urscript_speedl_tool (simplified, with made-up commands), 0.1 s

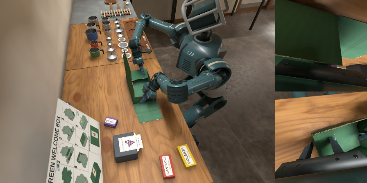R 15 840 986, 26 93 -26, 17 -31 -93, 55. L 4 886 747, -54 83 -14, 24 -1 -97, 3. Base. Camera 1685, -2 73 68, 100 2 0

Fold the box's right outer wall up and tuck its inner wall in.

right: speedl(in_tool([-0.018, 0.002, 0.051, 0.47, 0.41, 0.10]), a=5)
right: rq_move(127)
left: speedl(in_tool([0.000, 0.000, 0.000, 0.00, 0.00, 0.00]), a=5)
left: rq_move(254)
set_base([0.000, 0.000, 0.00])
